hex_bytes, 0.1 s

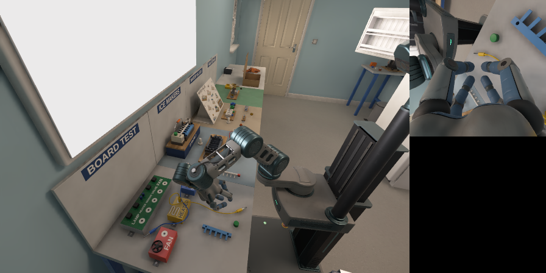R 106 711 538, 67 73 14, -69 54 48, 27, tips 0 -23 157, 23 0 158, 0 23 158, -23 0 157. Base. Camera 824, 1 57 82, 100 -2 0

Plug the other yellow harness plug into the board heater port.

8378208B384B7C0867D36800800800800800800800800800800800800800800800
